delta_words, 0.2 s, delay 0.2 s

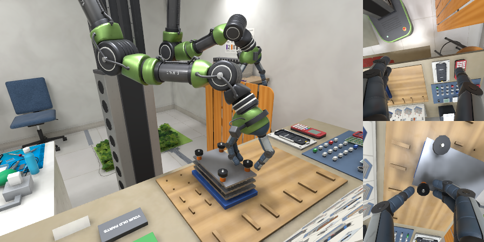R 157 323 488, -1 100 -1, -78 0 63, 36, tips 0 -27 145, 12 26 146, -12 26 146. L 272 208 889, 0 100 0, 97 0 26, 126, tips 0 75 145, 12 -74 147, -12 -74 147. Base. Camera 429, -2 37 93, 100 7 0

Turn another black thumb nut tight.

R down 1 ccw 3 tipright 1 close 1t500499500i500500500m500500500 L right 0 B500500500
